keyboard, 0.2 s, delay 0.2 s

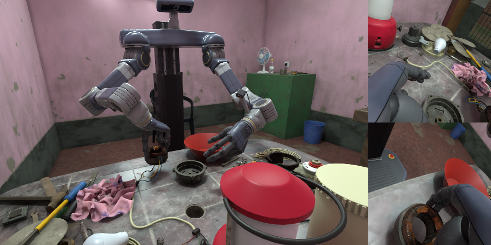R -110 296 650, 1 100 0, 62 -1 79, 70, tips 15 4 125, 24 90 126, 6 89 126, -10 43 56, -22 42 51. L 75 262 577, -83 54 14, 17 1 98, 96, tips 16 13 123, 23 -105 125, 7 -107 125, -10 -41 63, -22 -40 57. Camera 369, -1 29 96, 100 3 0

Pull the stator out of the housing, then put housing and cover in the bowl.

R> a3 f11 w1 q2 x15 L> d5 r4 w3 ring 0 1 1 little 1 1 2
